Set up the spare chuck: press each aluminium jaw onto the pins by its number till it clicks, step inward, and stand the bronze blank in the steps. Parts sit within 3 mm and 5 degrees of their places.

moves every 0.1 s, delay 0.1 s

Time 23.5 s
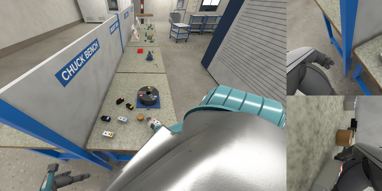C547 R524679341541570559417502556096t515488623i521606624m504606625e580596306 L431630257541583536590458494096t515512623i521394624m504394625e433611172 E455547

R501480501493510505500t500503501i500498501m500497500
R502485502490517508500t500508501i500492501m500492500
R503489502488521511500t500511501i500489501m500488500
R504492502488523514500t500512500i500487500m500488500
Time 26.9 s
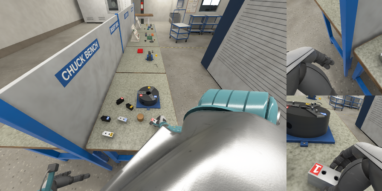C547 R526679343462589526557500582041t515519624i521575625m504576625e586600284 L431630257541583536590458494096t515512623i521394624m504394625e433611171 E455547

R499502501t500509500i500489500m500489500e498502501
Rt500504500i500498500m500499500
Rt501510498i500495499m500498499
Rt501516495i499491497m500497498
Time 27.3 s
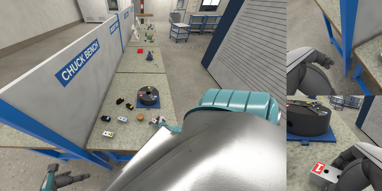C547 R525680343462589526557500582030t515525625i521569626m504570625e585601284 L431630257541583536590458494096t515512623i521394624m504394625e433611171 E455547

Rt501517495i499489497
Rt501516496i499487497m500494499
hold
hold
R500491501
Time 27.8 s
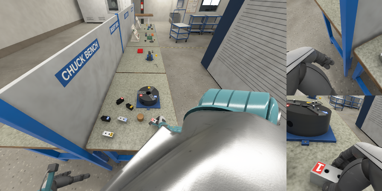C547 R525680343462589526557500582027t515527624i521569625m504570625e585601284 L431630257541583536590458494096t515512623i521394624m504394625e433611172 E455547

R499481503
R495472514501497500500
R491468524501494500500e508487524
R487467534500492500500e505485534
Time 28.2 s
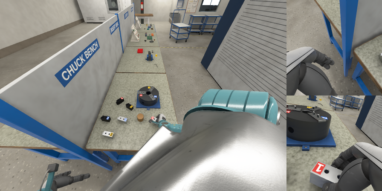C547 R524674345462589526556500583027t515527624i521568625m504569625e588598286 L431630257541583537590458494096t515512623i521394624m504394625e433611172 E455547

R484469539500491500500e501485537
R483472542500490500500e498485537
R483474543500490500500e496484537
R483475544500490500500
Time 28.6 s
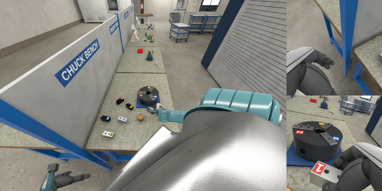C547 R518661361459589521544500590027t515527624i521568625m504569625e588592301 L431630257541583536590458494096t515512623i521394624m504394625e433611171 E455547

R482476545500489501500
R482478546500489501500
R482480546500489500500
R482482546500489500500
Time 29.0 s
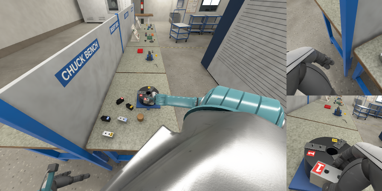C547 R510652380456589514530500595027t515527624i521568625m504569625e584586315 L431630257541583536590458494096t515512623i521394624m504394625e433611171 E455547

R482484547500489500500
R482488546500489500500
R483493544500490500500
R486502536500492500500
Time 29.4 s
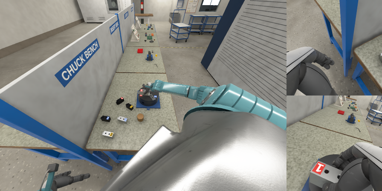C547 R502645399454589506514501599027t515527624i521568625m504569625e575582326 L431630257541583536590458494096t515512623i521394624m504394625e433611171 E455547

R490508526501494500500
R494512513
R497512505501499500500
hold
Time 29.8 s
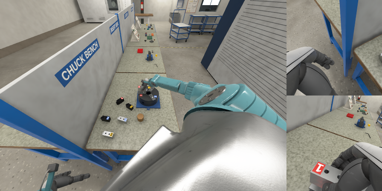C547 R498648411454589502505500600027t515527624i521568625m504569625e563582332 L431630257541583536590458494096t515512623i521394624m504394625e433611171 E455547

R500503499500500500500t503517495i500489497
hold
hold
R500503501t503519494i500487496
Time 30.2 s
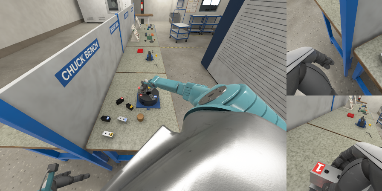C547 R497650411454589502505500600027t515527624i521568625m504569625e562583332 L431630257541583536590458494096t515512623i521394624m504394625e433611171 E455547

R499506501499499500500t503520494m501494498
R499506501t503521494i499486496
R499503501e497498502
R500505500t503521493e497499501
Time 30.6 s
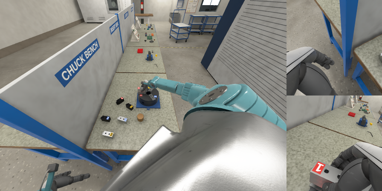C547 R497652411454589501504501600027t515527624i521568625m504569625e560584332 L431630257541583536590458494096t515512623i521394624m504394625e433611171 E455547

R500506500t503525491i499483494m500492497e496501500
R500508499t504531488i499479493m500490496
R500508500i500478492
R500508500t504533487i500477492m500488496
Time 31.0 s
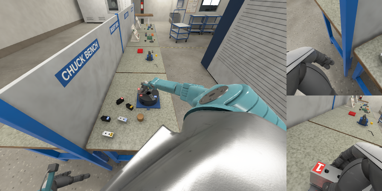C547 R497655411454589501504501600026t515528624i520568625m504569625e558584332 L431630257541583536590458494096t515512623i521394624m504394625e433611171 E455547

R500508500
R500512499
R500514499
R501516499
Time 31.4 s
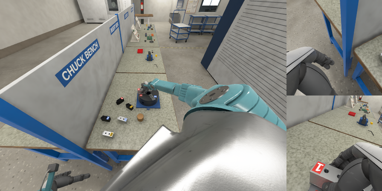C547 R497656412453588502504500600026t516527624i522567625m504568624e556585333 L431630257541583537590458494096t515512623i521394624m504394625e433611172 E455547

R500518499
hold
hold
R500511498i498480494m500491498
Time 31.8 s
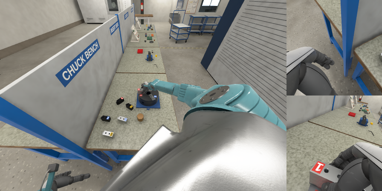C547 R497657413452588502504499600026t517526624i522566624m504567624e555586334 L431630257541583537590458494096t515512623i521394624m504394625e433611173 E455547

R500504498
R500499498t502533487i499481494
R500496498t503532488m501491497
R500496499t503529489i500482494m501492497
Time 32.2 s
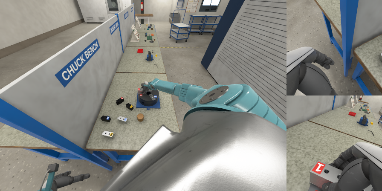C547 R497656412453588501504500600026t515526624i521567625m503568625e557585332 L431630257541583536590458494096t515512623i521394624m504394625e433611171 E455547

R500496499t503527491i499484495
Rt503525491i499485495m500493497
Rt503524492
R500497499t502518495i500489497m500495498
R500499499t501506499i500496499m500498500
R500500499t500499500i500501500m501500500
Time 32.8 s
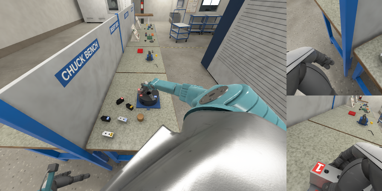C547 R497656411454589501504501600027t515526624i521568625m504568625e558585332 L431630257541583536590458494096t515512623i521394624m504394625e433611171 E455547

Rt500499500m500501500
Rt500498500i500501500m500502500
Rt500498500i500502500m500502500
Rt500493500i500505500m500505500
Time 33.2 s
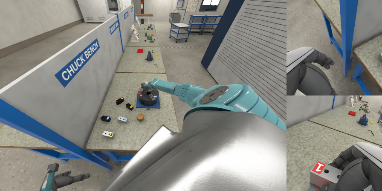C547 R497656411454589501504501600031t515524625i521570625m504571625e557585332 L431630257541583536590458494096t515512623i521394624m504394625e433611171 E455547

Rt500493500i500508500m500507500
Ri500505500m500505500
Rt500498500i500501500m500501500
R500499500t500498500i500501500m500501500
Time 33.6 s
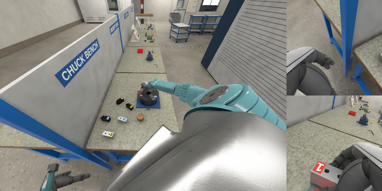C547 R497656411454589501504501600044t515518625i521577625m504577625e557585332 L431630257541583536590458494096t515512623i521394624m504394625e433611171 E455547

R500490500t500495500i500505500m500504500
R500480499i500505500m500505500
R498473496500501500500
R495472489500502500500
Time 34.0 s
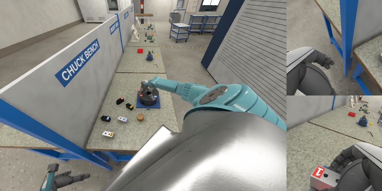C547 R497651411454589501504501600052t515513625i521581625m504581625e560584332 L431630257541583536590458494096t515512623i521394624m504394625e433611171 E455547

R488480475500503500500
R482490461500504500500e516505490
R479500453500505501500e510512486
R478506452500506501500e502518484
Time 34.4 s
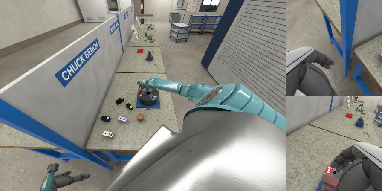C547 R491643399454589504509500600054t515513625i521581625m504582625e567583330 L431630257541583536590458494096t515512623i521394624m504394625e433611172 E455547

R477511452500506501500
R477514453500506500500
R477516453500506500500
R477518453500506500500
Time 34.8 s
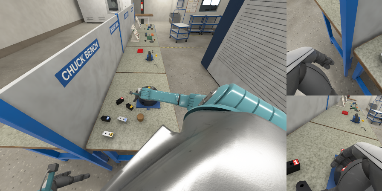C547 R482648379454588509518500598054t515513625i521581625m504582625e567592322 L431630257541583536590458494096t515512623i521394624m504394625e433611171 E455547

R476520454500505500500e481525477
R476522455500505500500e479523476
R476523458500505500500e476522475
R478525461500505500500e475519474
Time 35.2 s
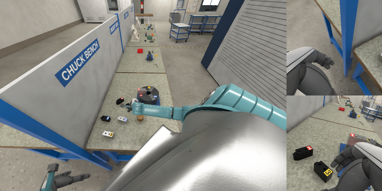C547 R472656360454588513526500596054t515513625i521581625m504582625e559603312 L431630257541583536590458494096t515512623i521394624m504394625e433611172 E455547

R480524468500504500500e477515477
R483521476500503500500e480511482
R488517487500502500500
R493512495
